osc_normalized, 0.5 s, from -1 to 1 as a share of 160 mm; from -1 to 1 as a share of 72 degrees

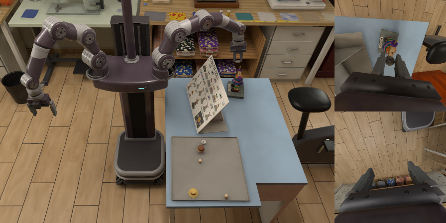R 321 -432 249, 0 0 -100, 0 100 0, 94. L -132 665 252, 2 18 -98, 14 97 18, 29. Base. Camera 1305 183 1374, -66 2 -75, 1 100 1

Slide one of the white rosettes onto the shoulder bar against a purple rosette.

[-0.003, 0.003, 0.002, 0.000, 0.000, 0.000, -1.00, -0.382, 0.192, -0.340, 0.014, 0.069, -0.130, 0.60, 0.000, 0.000, 0.000]
